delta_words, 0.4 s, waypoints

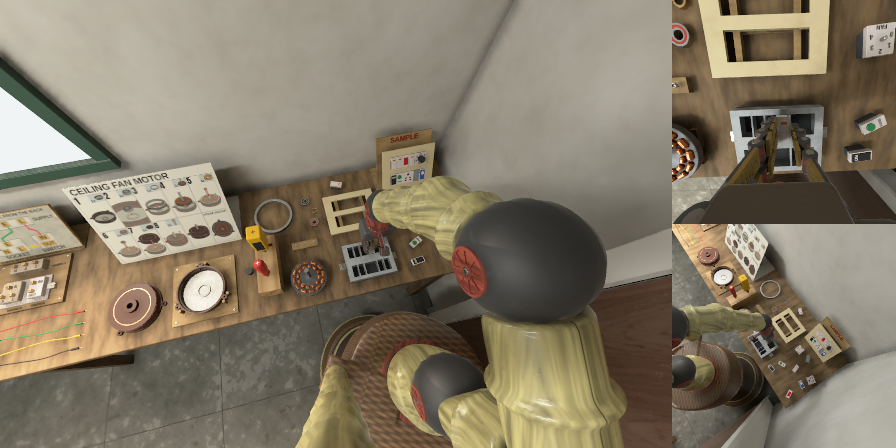R 118 843 313, 2 100 1, 97 -2 23, 21. Camera 915, 0 91 42, 100 0 0

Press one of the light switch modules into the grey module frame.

R right 1 down 10 near 1 tipaway 0 close 10
